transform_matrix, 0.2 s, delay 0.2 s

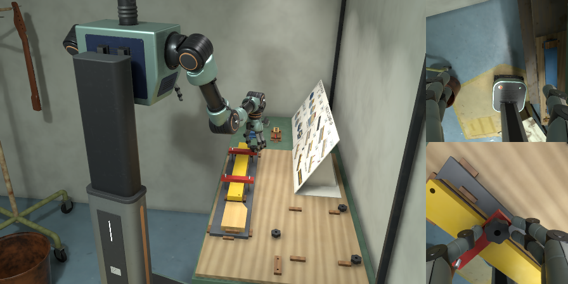R 529 -309 113, 0 0 -100, -46 -89 1, 40, tips 0 -29 146, 12 28 147, -12 28 147. L 593 181 277, 0 0 -100, 0 -100 0, 126, tips 0 75 145, 12 -74 147, -12 -74 147. Base. Camera -1102 -833 936, 83 37 -42, 41 -91 0
right matrix: 0.887 -0.462 -0.005 0.529 -0.462 -0.887 -0.004 -0.309 -0.002 0.006 -1.000 0.113; gripper: 0.040; thumb: 0.000 -0.029 0.146; index: 0.012 0.028 0.147; middle: -0.012 0.028 0.147
left matrix: 1.000 -0.002 0.000 0.593 -0.002 -1.000 0.001 0.181 0.000 -0.001 -1.000 0.277; gripper: 0.126; thumb: 0.000 0.075 0.145; index: 0.012 -0.074 0.147; middle: -0.012 -0.074 0.147
base: 0.000 0.000 0.000

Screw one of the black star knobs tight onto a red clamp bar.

right matrix: 0.900 0.436 -0.004 0.529 0.436 -0.900 0.001 -0.309 -0.004 -0.002 -1.000 0.113; gripper: 0.041; thumb: 0.000 -0.029 0.145; middle: -0.012 0.029 0.147
left matrix: 1.000 -0.002 -0.001 0.593 -0.002 -1.000 0.002 0.181 -0.001 -0.002 -1.000 0.277
